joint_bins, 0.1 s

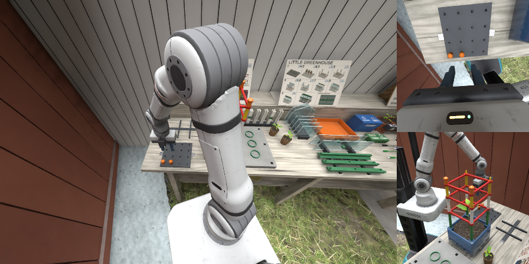R joints -23 15 126 0 40 43, 426 156 166, -1 -1 -100, -34 -94 1, 38. Torso joints 465. Base. Head -18 48. Camera -2 126 735, 64 -21 -74, -31 -95 0

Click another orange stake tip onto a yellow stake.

128 138 130 129 116 128 89 128 128 128 128 128 128
